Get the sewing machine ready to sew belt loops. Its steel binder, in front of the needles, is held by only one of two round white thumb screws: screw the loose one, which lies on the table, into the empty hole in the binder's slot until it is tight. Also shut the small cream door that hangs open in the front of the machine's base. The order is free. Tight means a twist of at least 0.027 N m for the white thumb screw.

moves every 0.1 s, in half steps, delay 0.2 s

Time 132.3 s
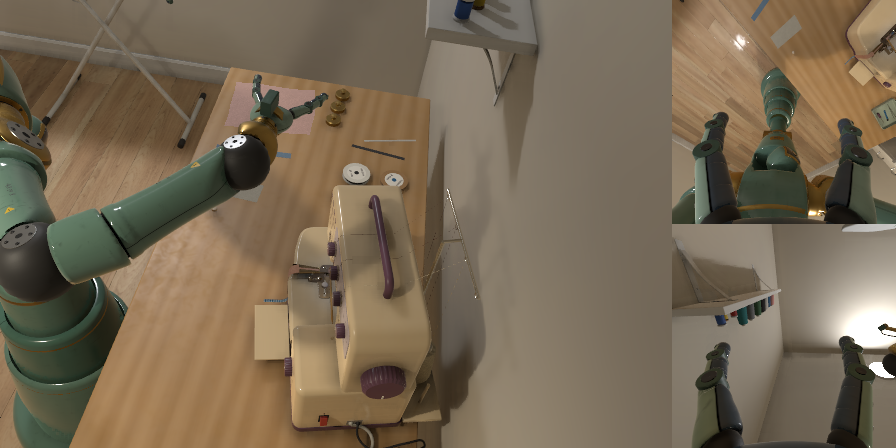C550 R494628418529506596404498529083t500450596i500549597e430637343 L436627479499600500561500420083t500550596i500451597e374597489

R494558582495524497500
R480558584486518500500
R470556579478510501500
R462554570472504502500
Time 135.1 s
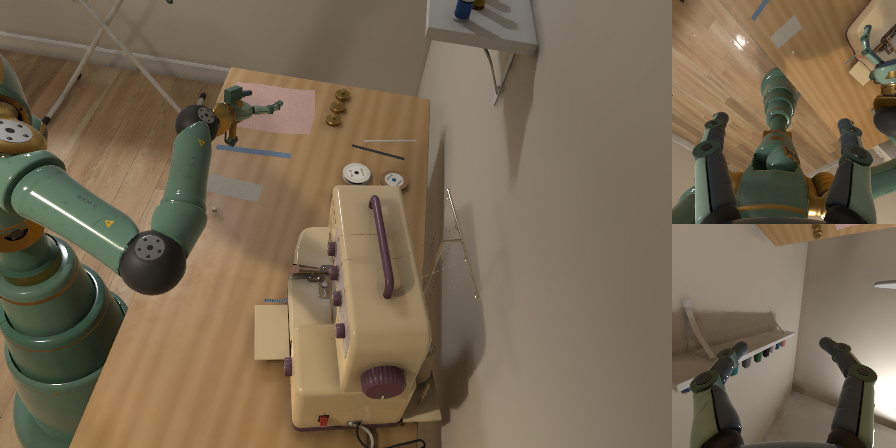C550 R480669461554528579416514552055t500466597i500531597e451662364 L435627479499600500561500420083t500550596i500451597e374597488

R450592530488506512500t500507500i500495500
R450592530488506512500t500508500i500496500e507548547
R450590528488506512500t500505500i500499500
R452592528488506512500t500507499i500484496
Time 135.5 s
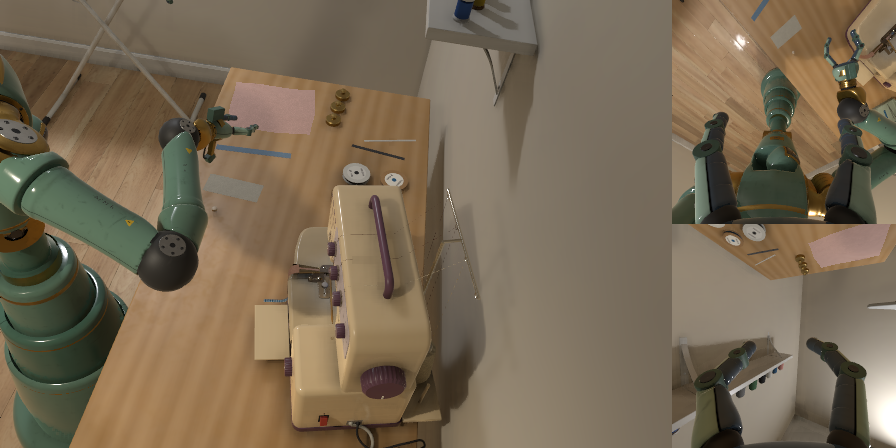C550 R471687467554539575417510554040t500472597i500523597e453672372 L436627479499600500561500420083t500550596i500451597e374597488

R454594527488506514500t500503500i500499500
R455594525488504514500
R459596522488504512500
R464598518488506512500
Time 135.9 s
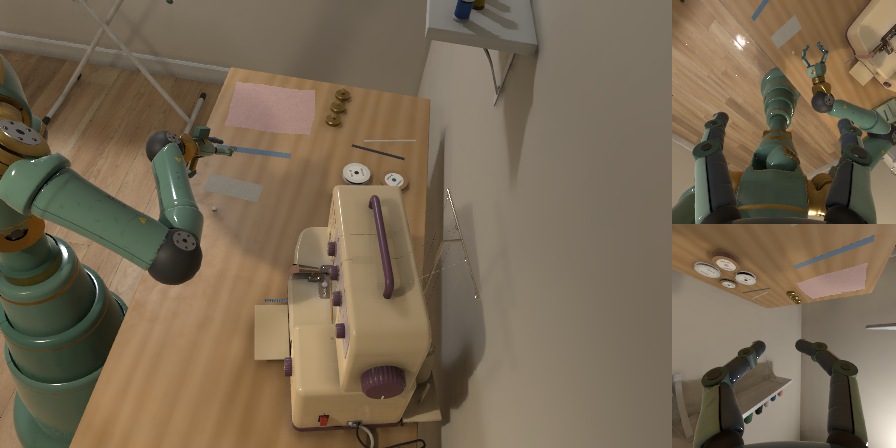C550 R460711473552553567418507557025t500480596i500516596e452684382 L435627479499600500561500420083t500550596i500451597e374597488

R468598515488506512500
R475594510488506512500
R483586505488506514500e484526527
R488568502488506514500
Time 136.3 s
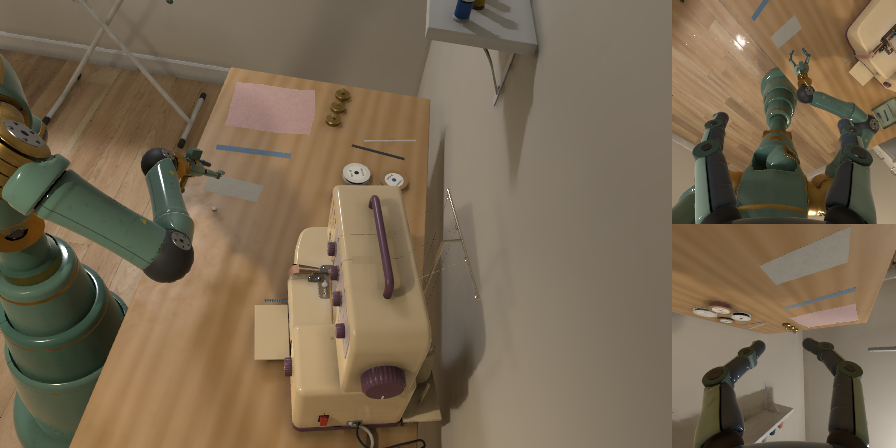C550 R453730477549562561420505560030t500480597i500520597e447695390 L435627479499600500561500420083t500550596i500451597e374597488

R492550503490504512500
R494538501488504512500
R496526501488506512500
R496512501493504509500
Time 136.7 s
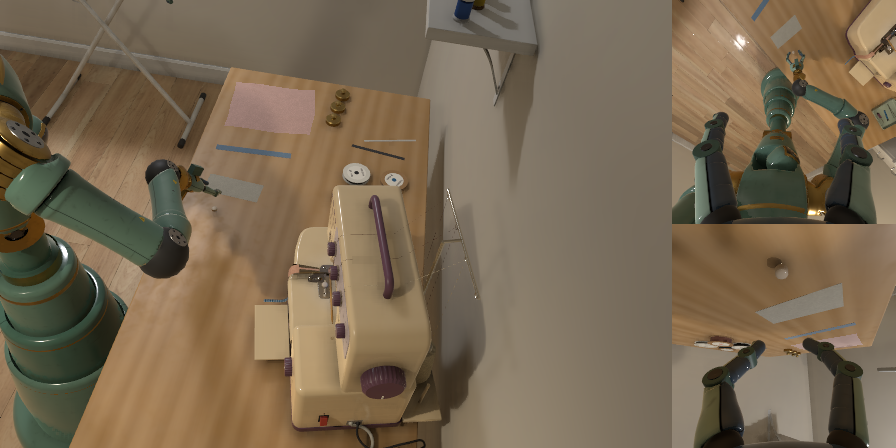C550 R450748477544573552422502563030t500480597i500520597e444700395 L435627479499600500561500420083t500550596i500451597e374598488

hold
hold
R498498500
hold
R498502500t500503499i500495499
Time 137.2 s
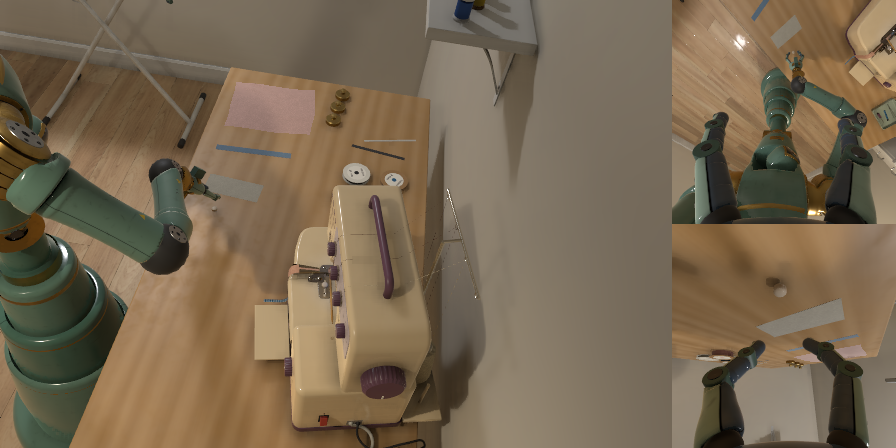C550 R450751477541578547424501565030t500480597i500520597e443700397 L435627479499600500561500420083t500550596i500451597e374598488

R500510498t500509497i500486496
R500520498t500504499i500495499
R498528498t500498501i500503501
R498530498i500507502
R498526498500500498500
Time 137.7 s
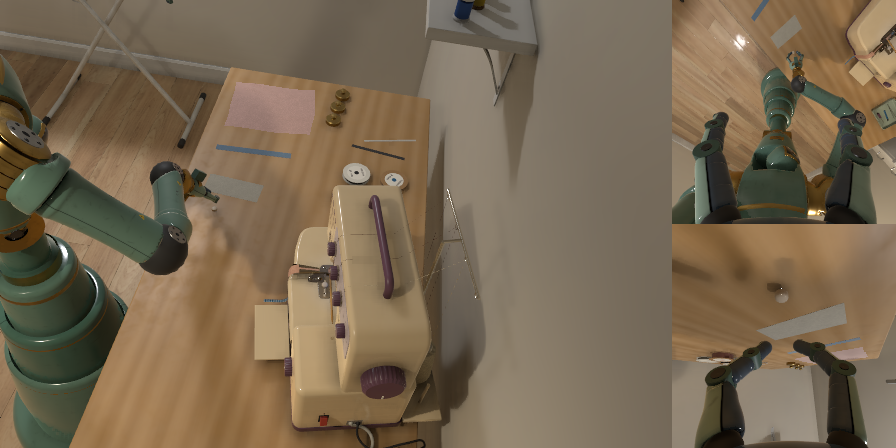C550 R450753477541578547424501565015t500486595i500511595e442701398 L435627479499600500561500420083t500550596i500451597e374598488

R500520498
R500516498
R498510500498500500500
hold
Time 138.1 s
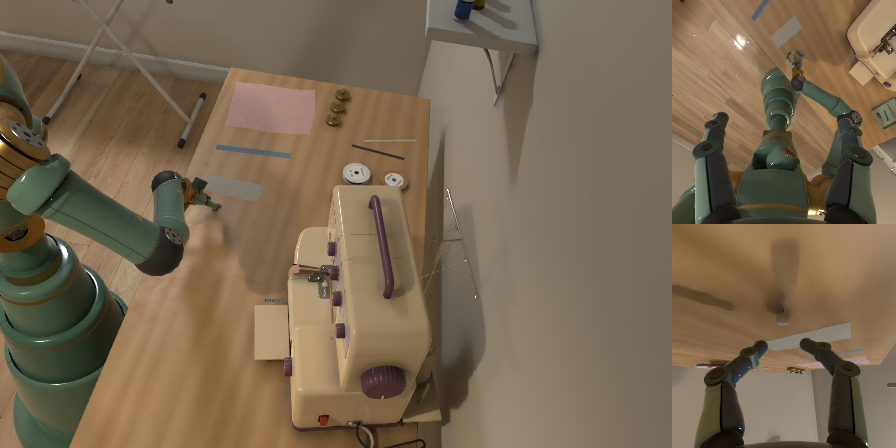C550 R451759477542577547424502565026t500482596i500518597e440703398 L435627479499600500561500420083t500550596i500451597e374598488

hold
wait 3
R500500498
hold
hold
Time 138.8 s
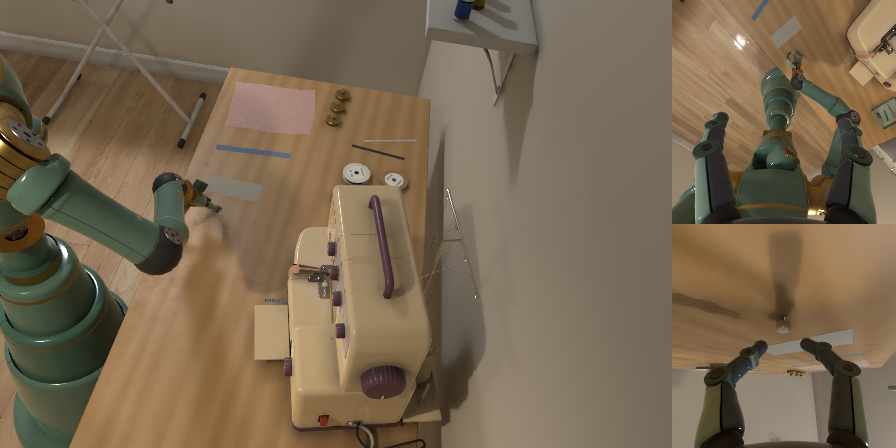C550 R451761477542578547424502565026t500481596i500518597e440703399 L435627479499600500561500420083t500550596i500451597e374598488

hold
R498502500
R498506498
R498510498
R498510500
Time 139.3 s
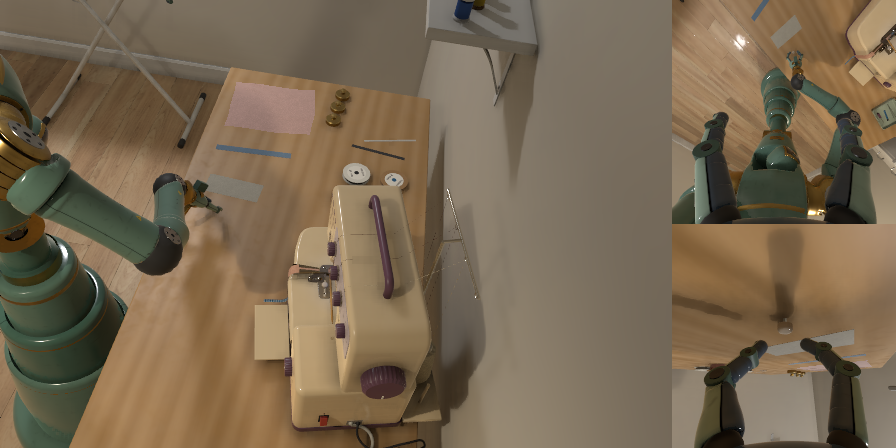C550 R451761477542578547424502565026t500481596i500518597e440704399 L435627479499600500561500420083t500550596i500451597e374598488

R498508500
R498508498502500500500
hold
hold
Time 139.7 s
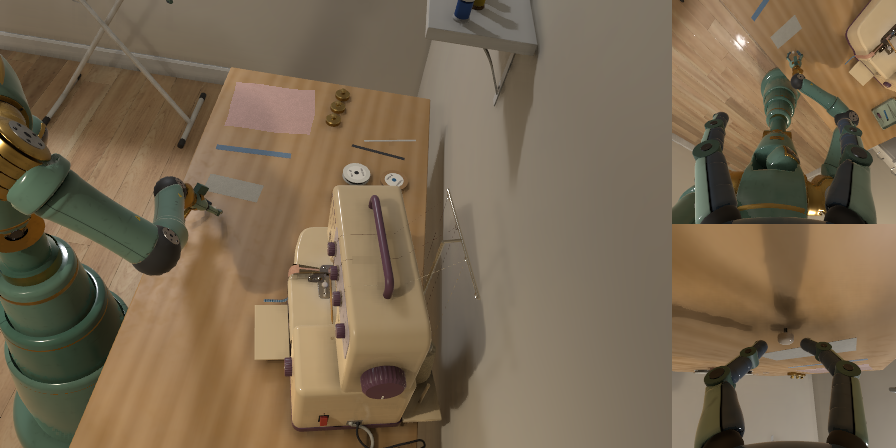C550 R451764477542578547424502565026t500481596i500518597e439704399 L435627479499600500561500420083t500550596i500451597e374598488

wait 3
R498500500
R496500503
hold
hold
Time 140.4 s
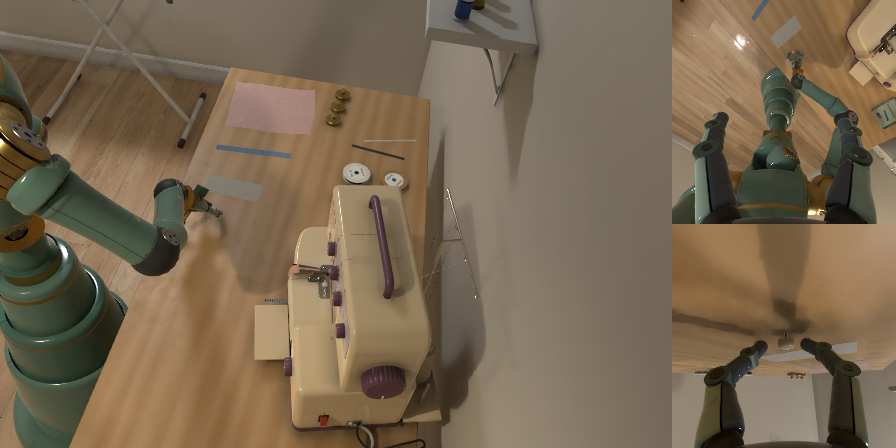C550 R451765477542577547424502565026t500481596i500518597e439705399 L435627479499600500561500420083t500550596i500451597e374598488

hold
Rt500505500i500495500
hold
Rt500505500i500495500
Rt500505500i500495500
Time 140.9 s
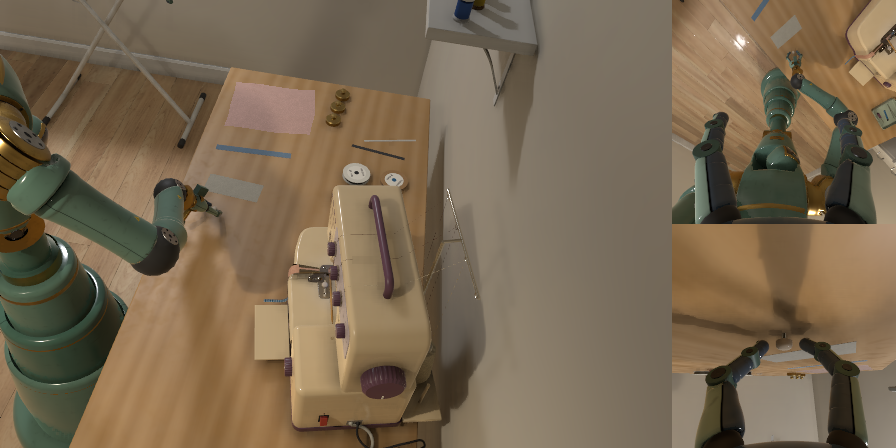C550 R451765477542577547424502565021t500484596i500516597e438705400 L435627479499600500561500420083t500550596i500451597e374598488

Rt500505500i500495500
Rt500505500i500495500
Rt500501499i500497499
Rt500505497i500491496
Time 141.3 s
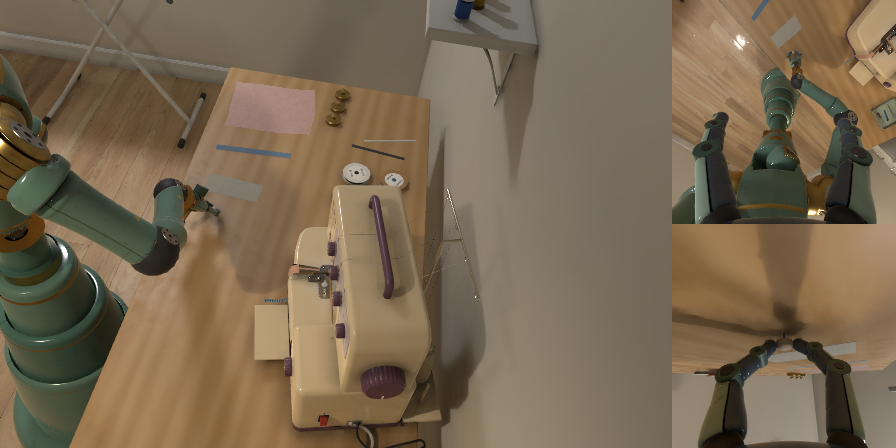C550 R451765477542577547424502565012t500489597i500512597e438705400 L435627479499600500561500420083t500550596i500451597e374598488

hold
Rt500506498i500491497
Rt500506498i500492497
hold
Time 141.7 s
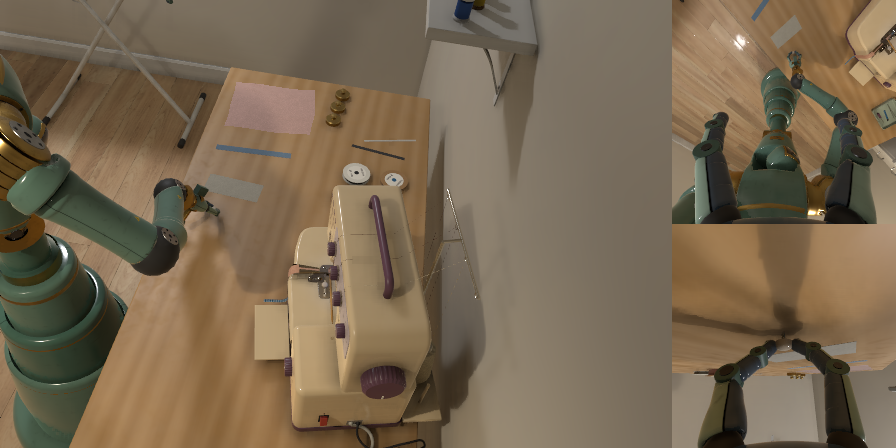C550 R451765477542577547424502565010t500490596i500510597e438705400 L435627479499600500561500420083t500550596i500451597e374598488

hold
R498486498
R498472498
R498462500
R500452498
R504440485
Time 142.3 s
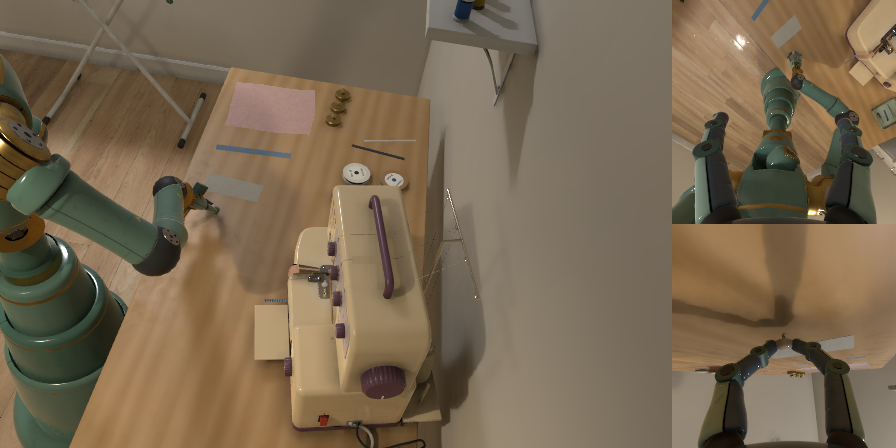C550 R451763477542578547424502565009t500490596i500510597e439704399 L435627479499600500561500420083t500550596i500451597e374598488

R511432468
R522438444e532454445
R527450425
R531458414
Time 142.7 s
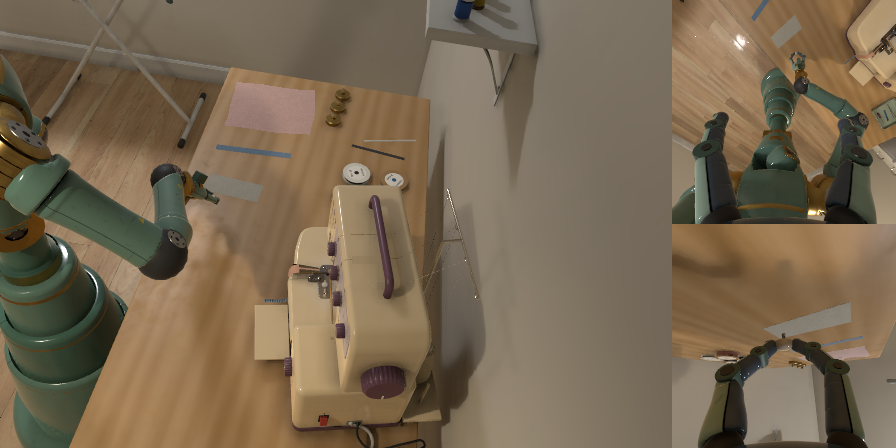C550 R452749473542577547424502565009t500490596i500510597e444699393 L435627479499600500561500420083t500550596i500451597e374598488

R533464412
R533468412
R533472410
R533474410
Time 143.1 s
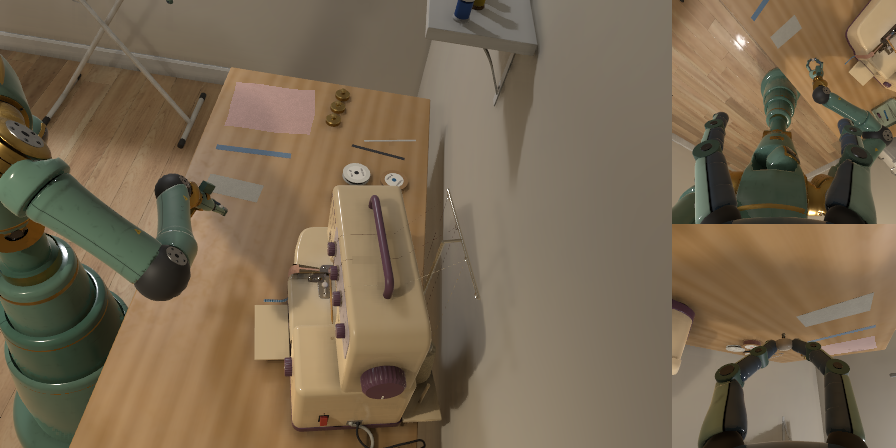C550 R459741458542577547424502565009t500490596i500510597e448687375 L436627479499600500561500420083t500550596i500451597e374597488

R533476410
R535476412
R539478411498500500500
R543478412
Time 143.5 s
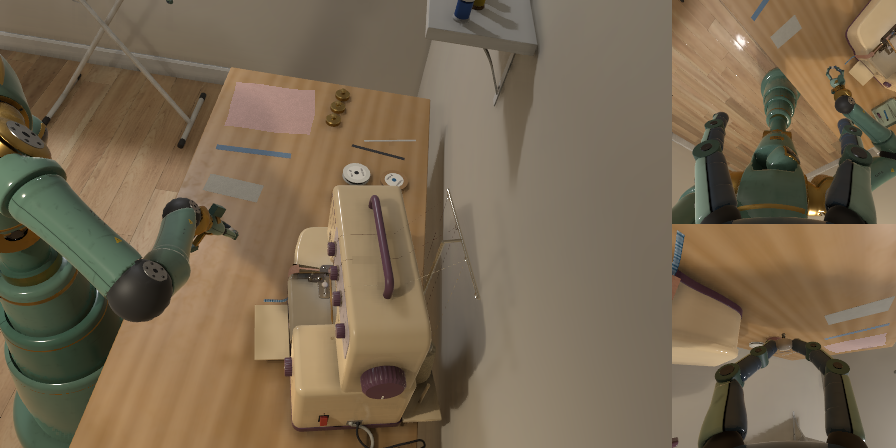C550 R468734435542577547424502565009t500490596i500510597e445672359 L436627479499600500561500420083t500550596i500451597e374597488

R546478416
R553482421
R562484428
R575488446
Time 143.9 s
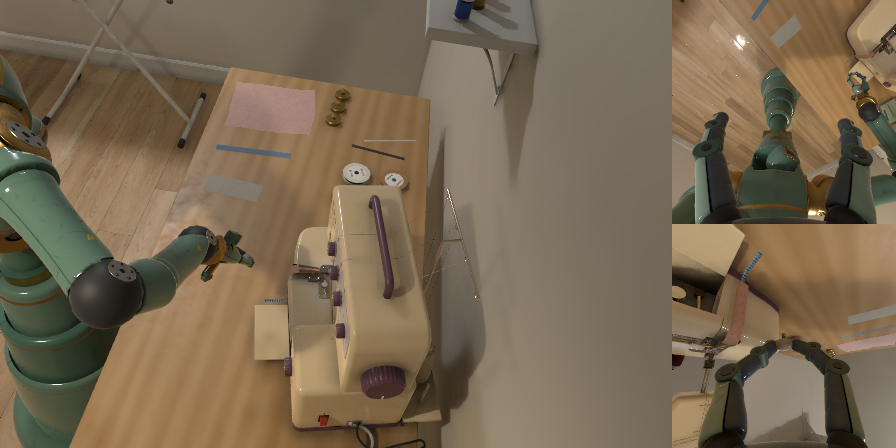C550 R478730416542578547424502565009t500490596i500510597e439659349 L435627479499600500561500420083t500550596i500451597e374598488

R582494467
R573500489
R559502501
R543502506
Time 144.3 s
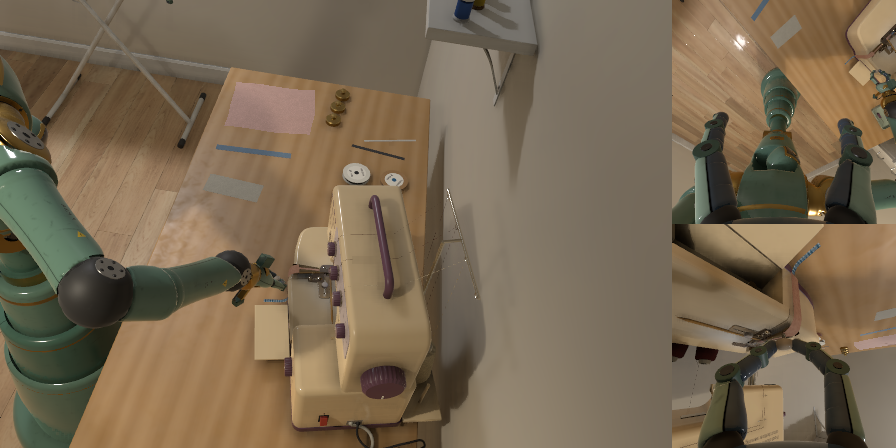C550 R495728403542578547424502565009t500490596i500510597e439657348 L436627479499600500561500420083t500550596i500451597e374598488

R529500506
R521500503
R514500502
R506498501
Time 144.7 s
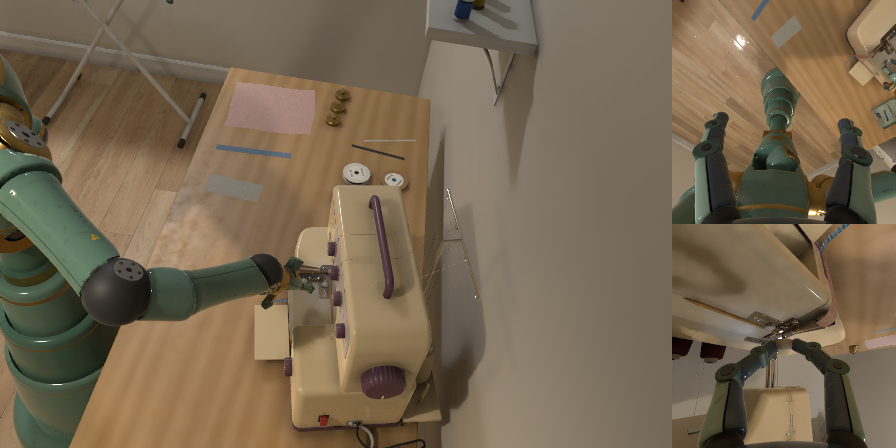C550 R506728404542578547424502565009t500490596i500510597e443663353 L436627479499600500561500420083t500550596i500451597e374597488

R500498500
hold
hold
hold
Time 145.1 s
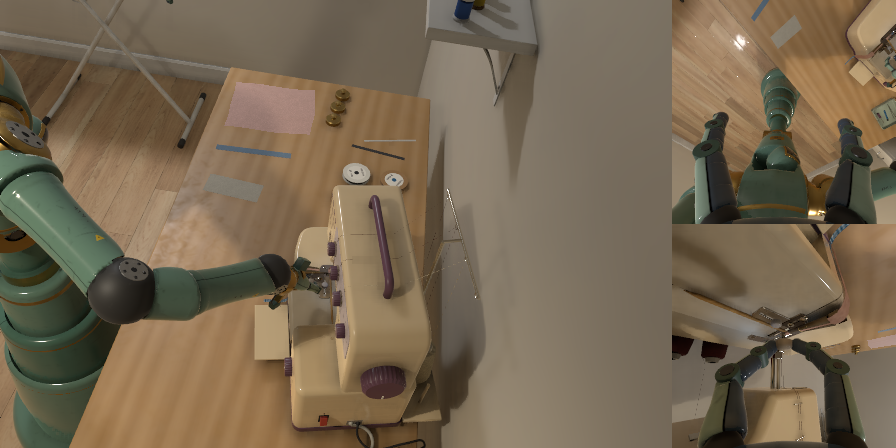C550 R508729404542578547424502565009t500490596i500510597e443664354 L436627479499600500561500420083t500550596i500451597e374597488

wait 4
R500500502
R507504503
R512508502
R514510502
R516512502
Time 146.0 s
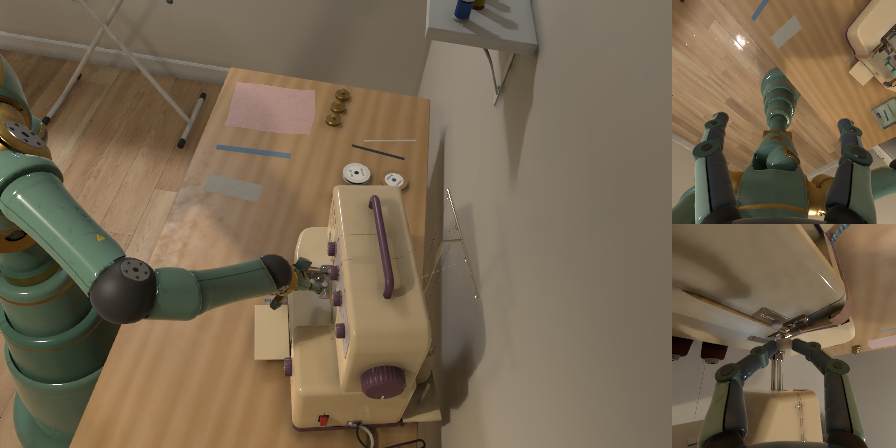C550 R509729404542578547424502565009t500490596i500510597e444665355 L435627479499600500561500420083t500550596i500451597e374597488

R516514502
R512512502
R509510503
R504508501
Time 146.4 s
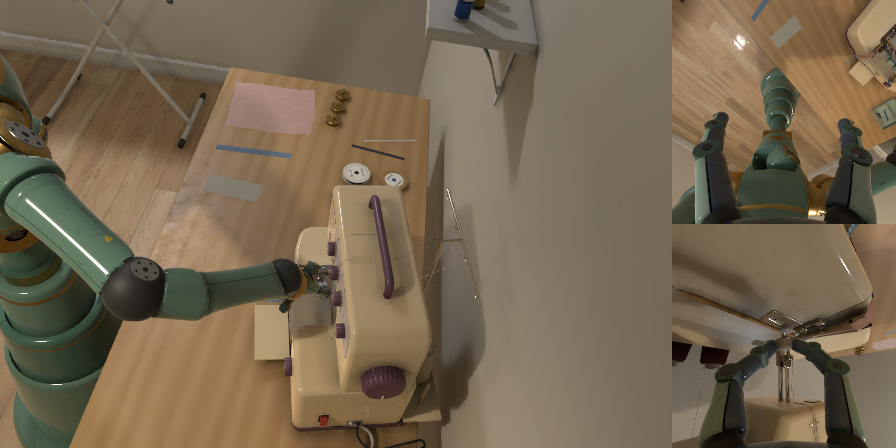C550 R513732405542578547424502565009t500490596i500510597e446669358 L436627479499600500561500420083t500550596i500451597e374597488

R502506502
hold
hold
hold
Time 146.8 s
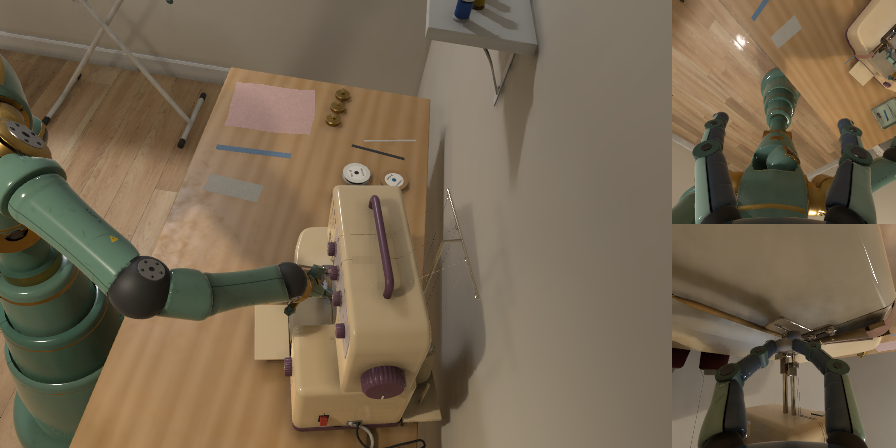C550 R516735405542578547424502565009t500490596i500510597e447672360 L436627479499600500561500420083t500550596i500451597e374597488

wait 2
R498500498
R498502498
R498502500
R496502501
R496502501
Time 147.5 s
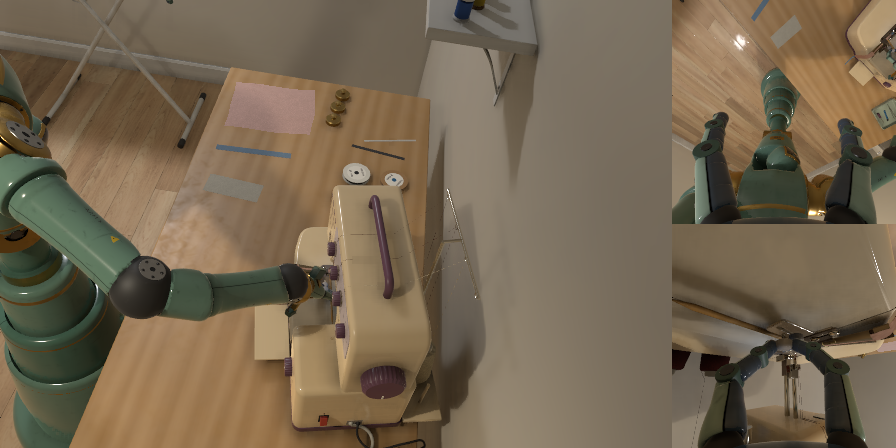C550 R516736405542578547424502565009t500490596i500510597e447673361 L436627479499600500561500420083t500550596i500451597e374597488

R496502501
hold
hold
hold
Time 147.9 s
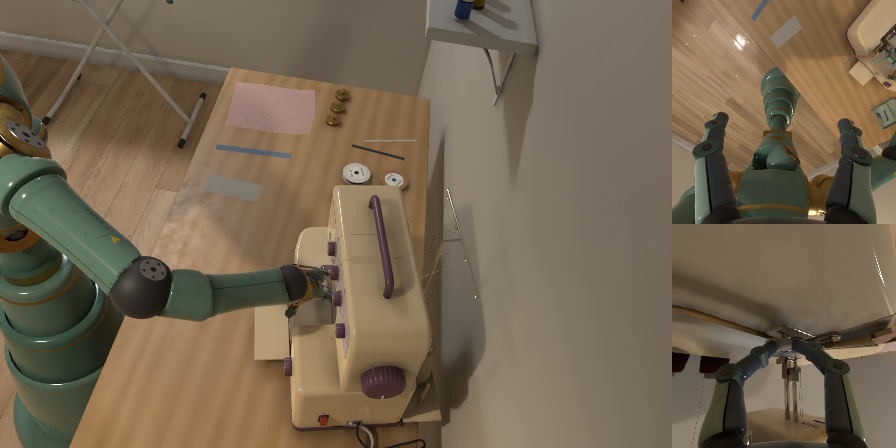C550 R516737405542578547424502565009t500490596i500510596e447673361 L435627479499600500561500420083t500550596i500451597e374597488

hold
hold
hold
hold
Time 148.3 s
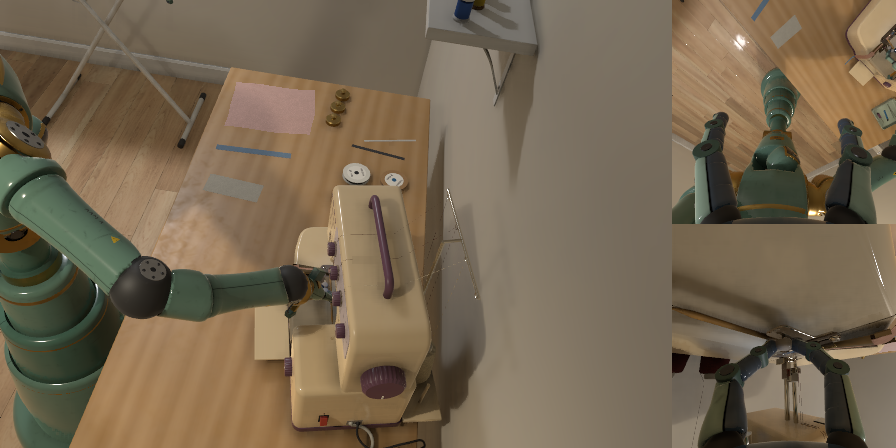C550 R516737405542578547424502565009t500490596i500510596e447673361 L435627479499600500561500420083t500550596i500451597e374597488

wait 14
R498496500
hold
hold
hold
hold
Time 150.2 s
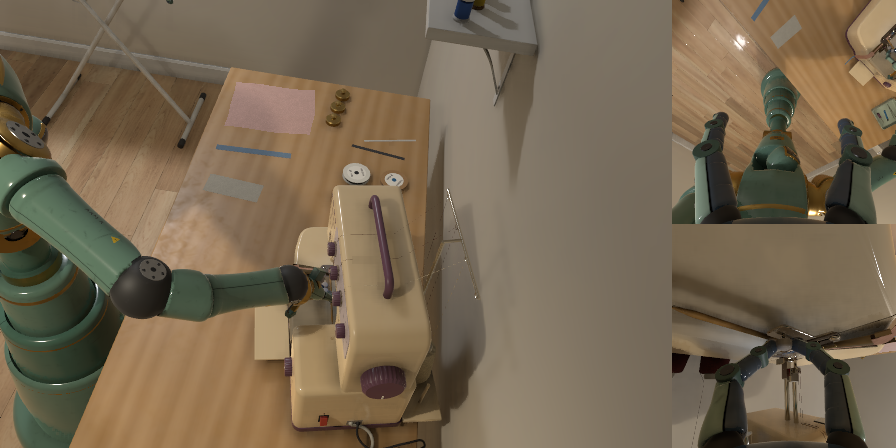C550 R516737405542578547424502565009t500490596i500510596e447673361 L436627479499600500561500420083t500550596i500451597e374598488

hold
hold
hold
hold
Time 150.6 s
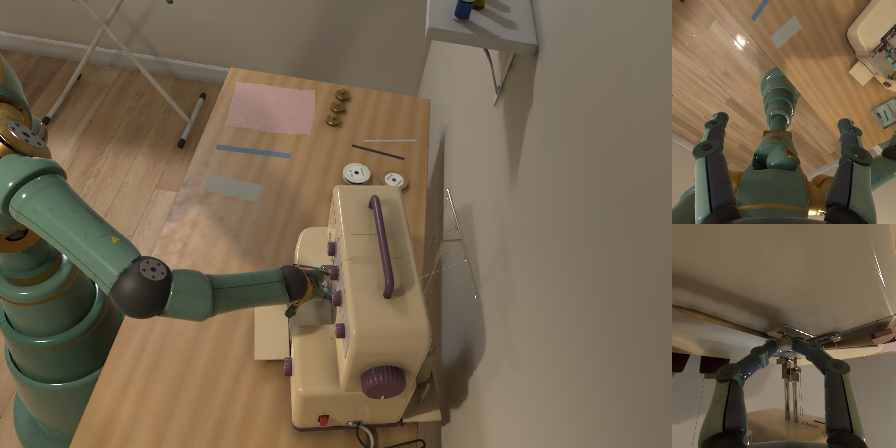C550 R516736405542578547424502565009t500490596i500510597e447673361 L436627479499600500561500420083t500550596i500451597e374597488

hold
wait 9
R496494501
hold
hold
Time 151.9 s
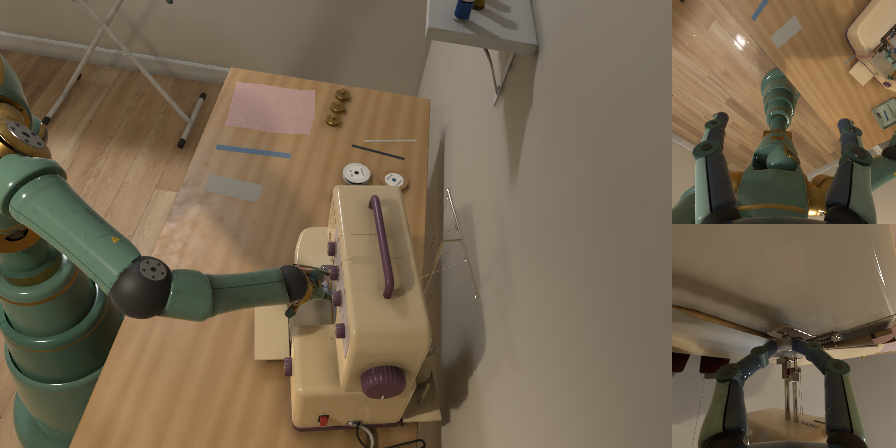C550 R516736405542578547424502565009t500490596i500510597e447673361 L436627479499600500561500420083t500550596i500451597e374597488

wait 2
R498496502500490500500
R498496502500482500500e506506511
R496500501500486500500
R496500501
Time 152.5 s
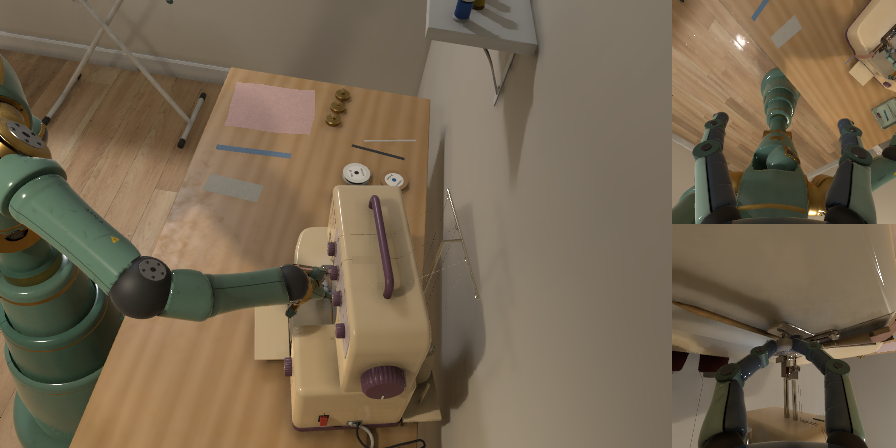C550 R516736405540578548422502562009t500490596i500510597e447673361 L435627479499600500561500420083t500550596i500451597e374597488

R496502501
hold
hold
R498500500500502500500
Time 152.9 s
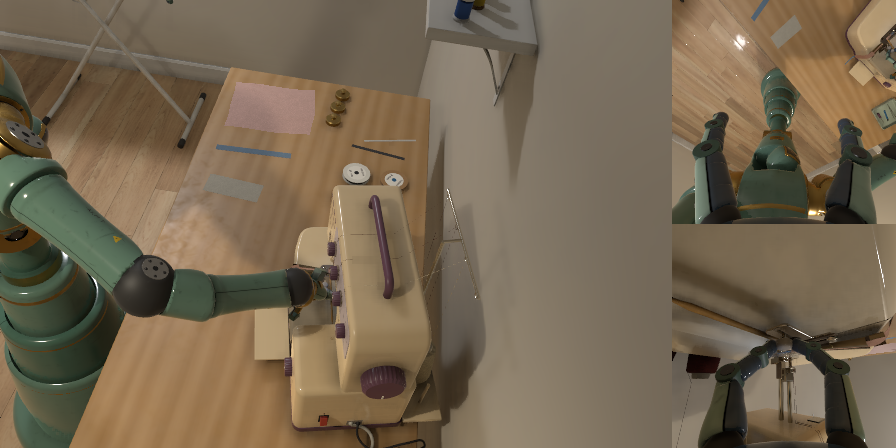C550 R516737405537578550418502557009t500490596i500510596e447674362 L436627479499600500561500420083t500550596i500451597e374597488

R496500501500514500500
R496500503500524500500
R496500503500528500500
R498498502500528500500
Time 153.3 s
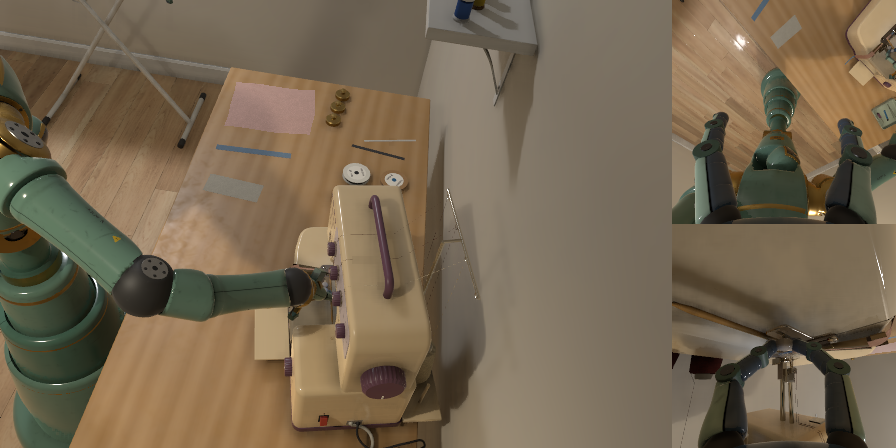C550 R516737405539578549421502561009t500490596i500510596e447673362 L435627479499600500561500420083t500550596i500451597e374598488

R498498502500518500500
hold
R498498502500502498500
hold
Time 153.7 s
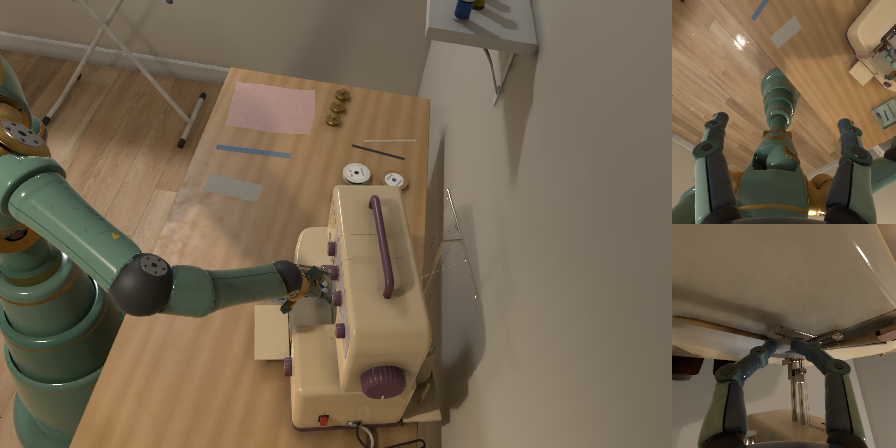C550 R516737405547578541433501574009t500489596i500509596e447671361 L435627479499600500561500420083t500550596i500451597e374598488

hold
R498496500i500494499
R498494500
hold
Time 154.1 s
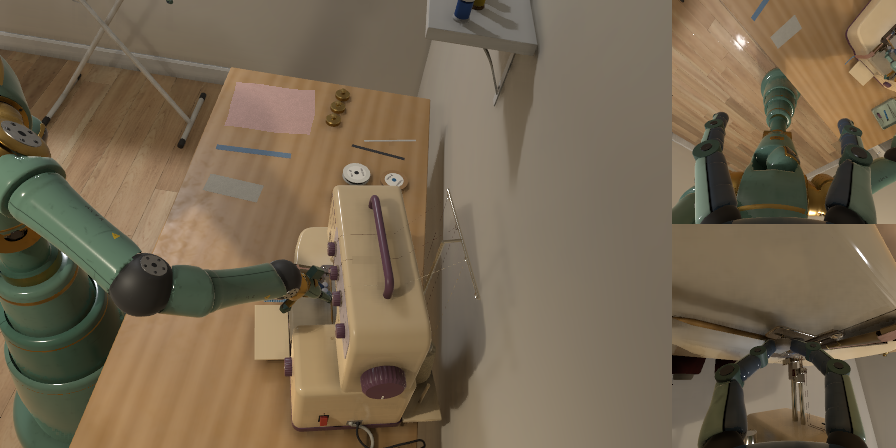C550 R516737405548578541433502574009t500489596i500509596e447671361 L435627479499600500561500420083t500550596i500451597e374598488

R496492503
hold
hold
hold
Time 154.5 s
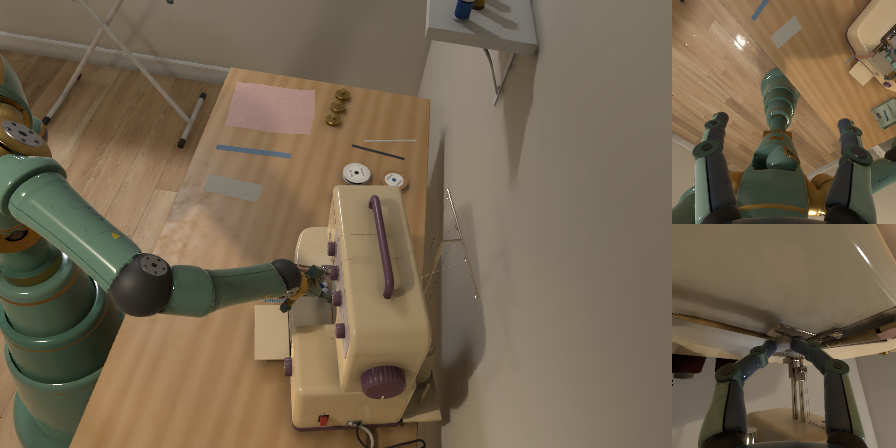C550 R516736405548578541433502574010t500489596i500510596e447670360 L436627479499600500561500420083t500550596i500451597e374598488

R496496501t500504499i500496499
R496496501t500499500i500500499
Rt500497500i500502500
Rt500496500i500504500
Rt500496500i500505500
hold
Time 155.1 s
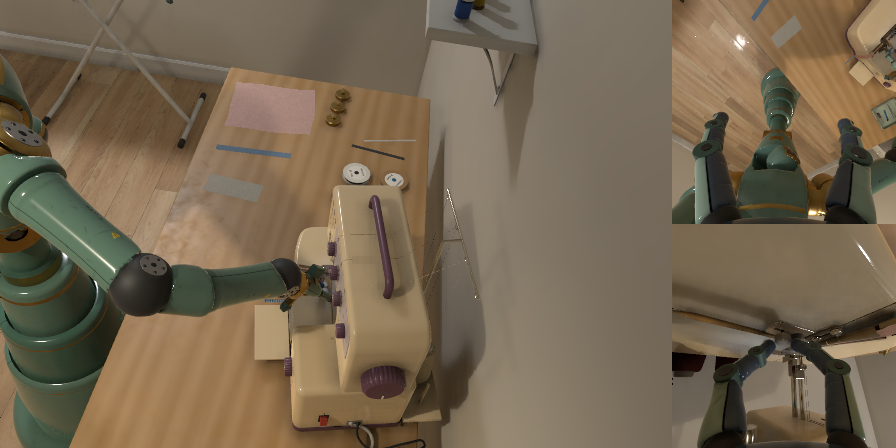C550 R516736405548578541433502575013t500487597i500511597e447670360 L435627479499600500561500420083t500550596i500451597e374597488

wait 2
R496496501i500501500
hold
R496494501
R496492501
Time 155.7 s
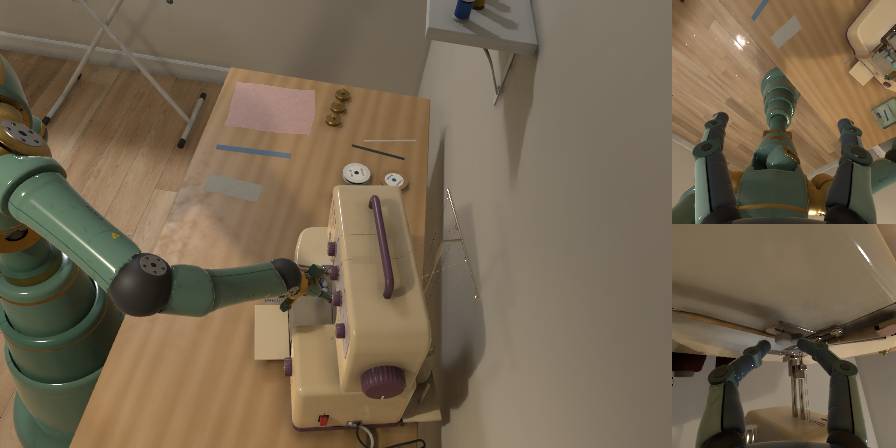C550 R516736405548578541433502575021t500484597i500515597e447670360 L436627479499600500561500420083t500550596i500451597e374597488

R498488500
R498484500
R496486501
hold
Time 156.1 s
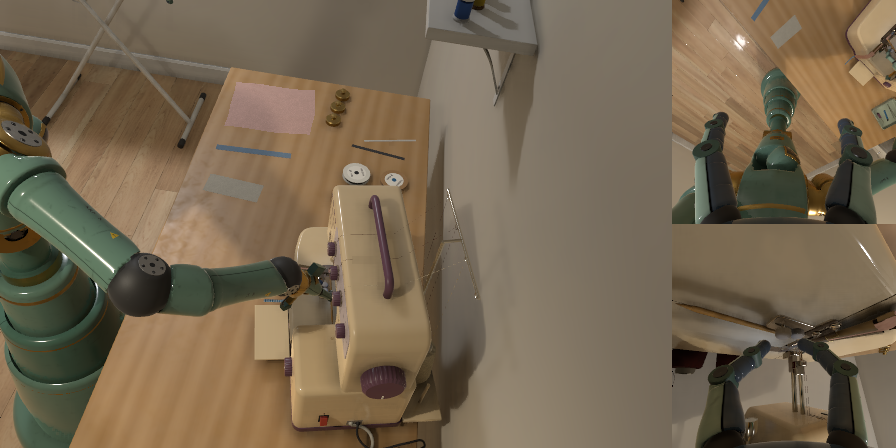C550 R516735405548578541433502575021t500484597i500516597e447670360 L436627479499600500561500420083t500550596i500451597e374597488

hold
hold
R494494499507526505500t500493500i500507500
R490492498514550512500
R485492496516558514500
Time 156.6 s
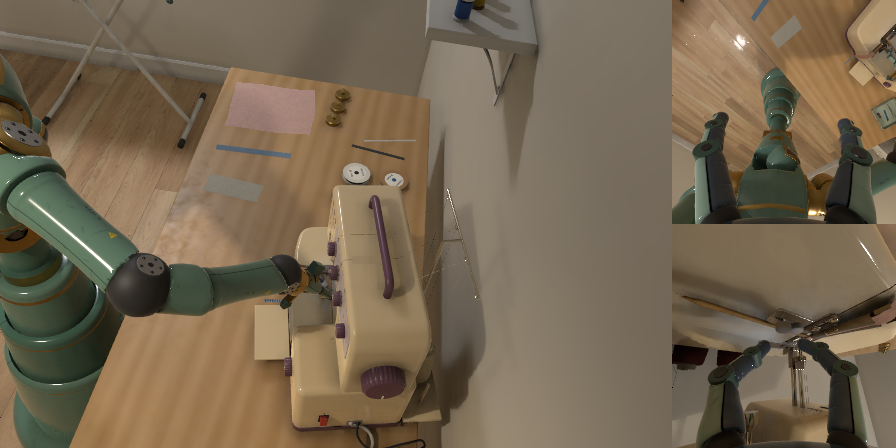C550 R516733405548578541433502575021t500484597i500516597e447669359 L436627479499600500561500420083t500550596i500451597e374598488

R481492493514560514500
R480490489514560514500
R480490487516560514500
R482492487516560514500
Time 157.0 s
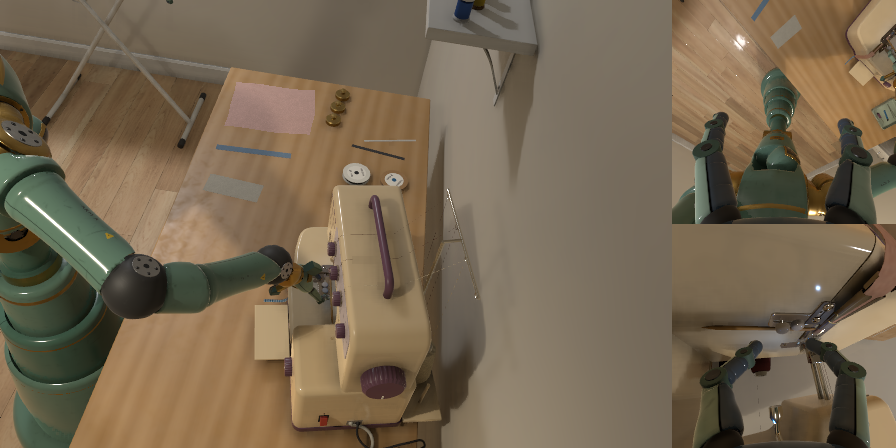C550 R513732403554579528469488594034t500477597i500522597e446667357 L435627479499600500561500420083t500550596i500451597e374597488

R486496486516560514500
R490500487516560514500
R492502489516560512500
R495502493514560512500
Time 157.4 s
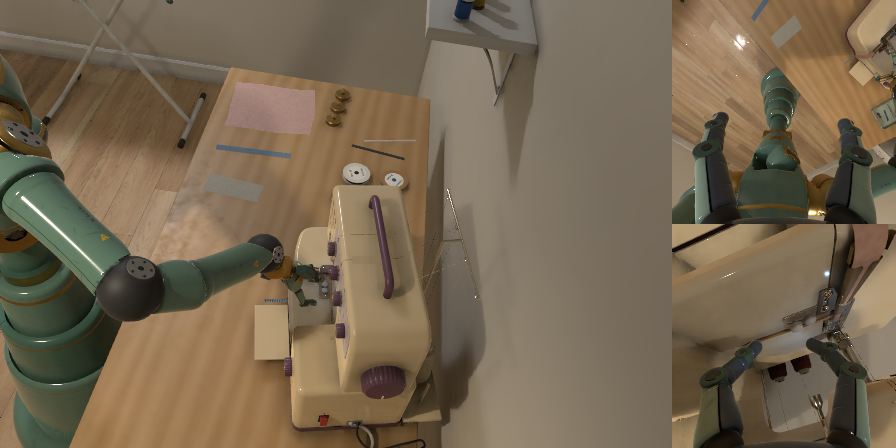C550 R510731400554583512516476596035t500477597i500523597e445667356 L435627479499600500561500420083t500550596i500451597e374598488

R497500494514554512500
R498498498509532509500
hold
R496498501500502500500
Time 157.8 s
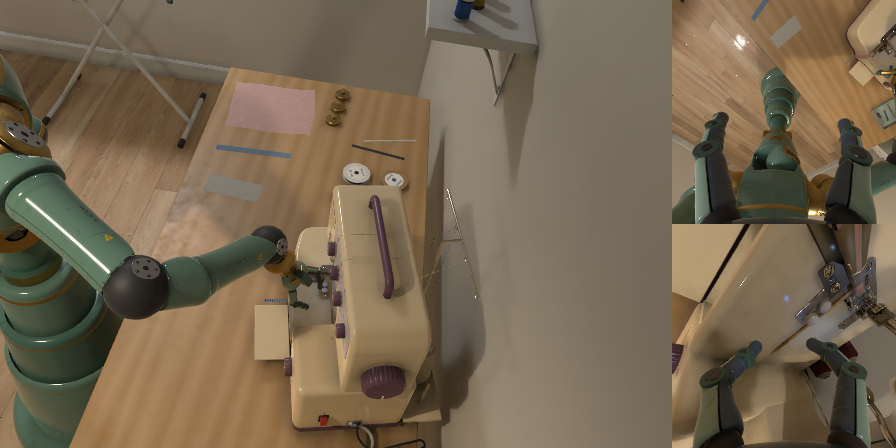C550 R509732398548588499558469576035t500477597i500523597e446669358 L436627479499600500561500420083t500550596i500451597e374598488

hold
hold
hold
Rt500508501i500497502
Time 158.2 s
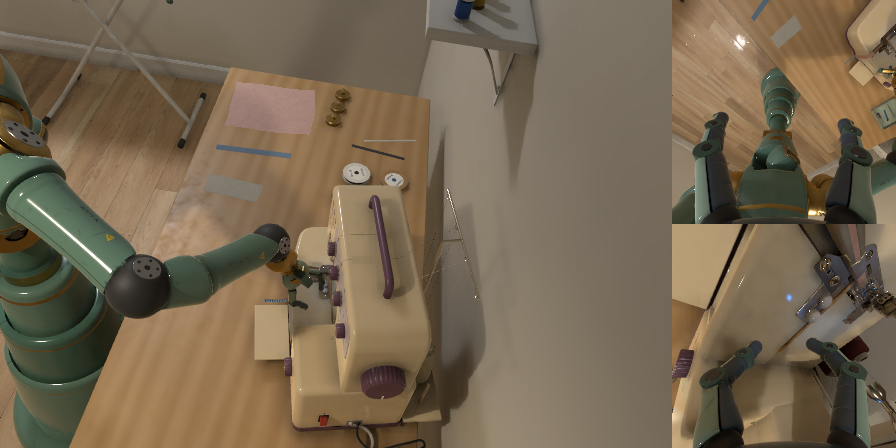C550 R509732398547588497562469572035t500477597i500523597e446669359 L436627479499600500561500420083t500550596i500451597e374597488

Rt500522502i500493504
Rt500535497i500489505
Rt500538490i500485503
Rt500527489i500490502
hold
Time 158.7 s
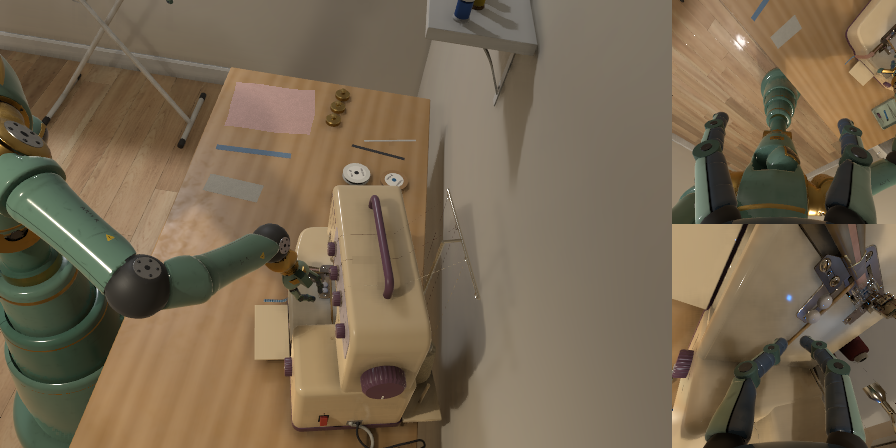C550 R509732398547588497562469573001t500504598i500516602e446669359 L436627479499600500561500420083t500550596i500451597e374598488

Rt500513491
Rt500511493i500490499
Rt500509492i500490500
R498504498t500508493
R498510498t500508492
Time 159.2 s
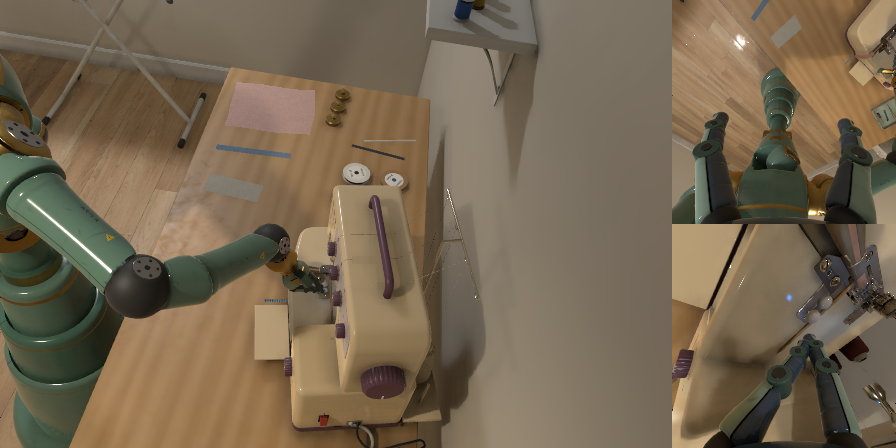C550 R509732398547588497562469573000t500516594i500521604e446669359 L436627479499600500561500420083t500550596i500451597e374598488

R498512498t500510491i500491500
R499510496i500493500e503502506
R499510496t500511490e505500507
R498510498
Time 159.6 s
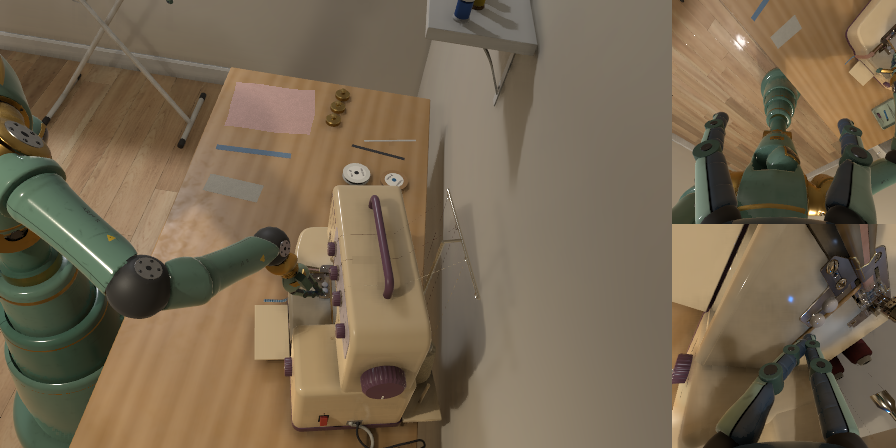C550 R510734397547588497562469573000t500515594i500521604e446670359 L436627479499600500561500420083t500550596i500451597e374598488

Rt500509491i500493500
R498500498
Rt500508491
R496498501t500507492i500494500
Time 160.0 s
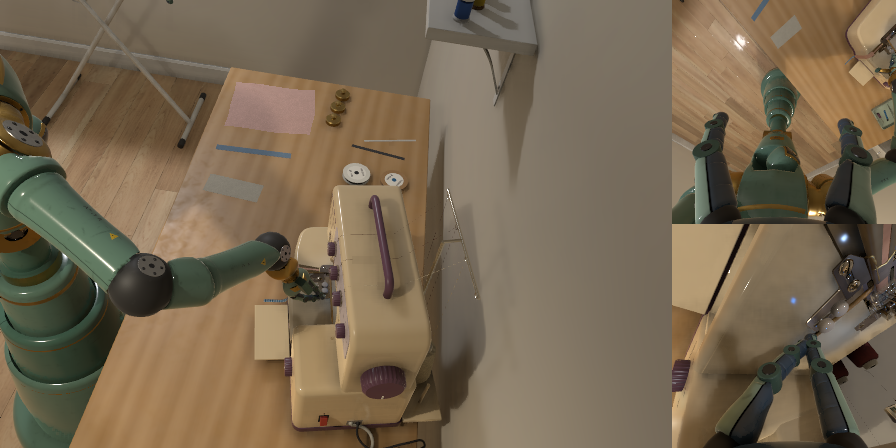C550 R510736397547588497562469573000t500515593i500522604e447670360 L436627479499600500561500420083t500550596i500451597e374597488

Rt500509491
Rt500508492
Rt500509491
Rt500509492
R498498502t500507493i500495500
R505496507t500508492
R510496513t500508493
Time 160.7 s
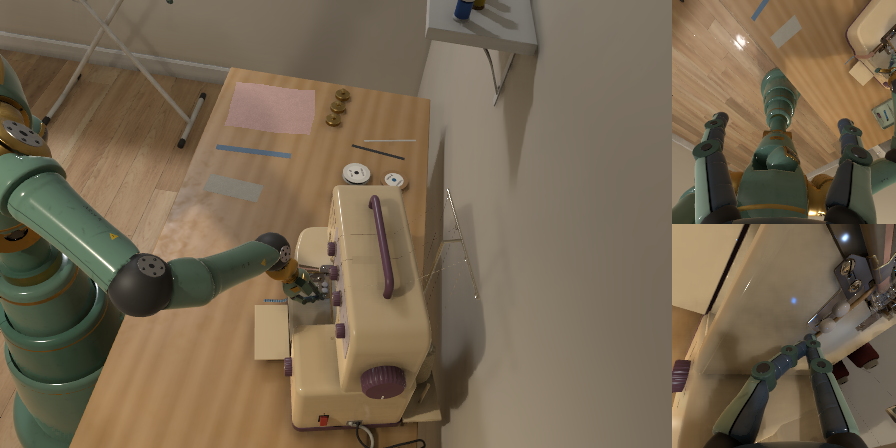C550 R510736397547588497562469573000t500515592i500522604e447670360 L436627479499600500561500420083t500550596i500451597e374597488

R502498512t500507493
R491498509502500500500t500508492
R486498514t500508493i500495500
R483498519t500507494i500494500
